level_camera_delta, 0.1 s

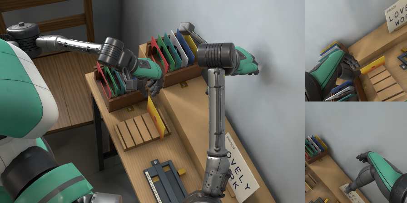R 242 897 609, 0 100 0, 75 0 67, 96, tips 15 -12 123, 21 106 124, 4 106 125, -13 107 122, -28 104 102. L 67 1119 695, 5 99 -12, -93 0 -37, 8, tips 15 -36 125, 21 -59 126, 4 -59 125, -13 -58 121, -28 -60 109. Camera 1254, 6 86 51, 100 -7 0

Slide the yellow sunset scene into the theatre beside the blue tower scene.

R500500500 L520502464501496500501t500500500i500500500m500500500r500500500l500501500
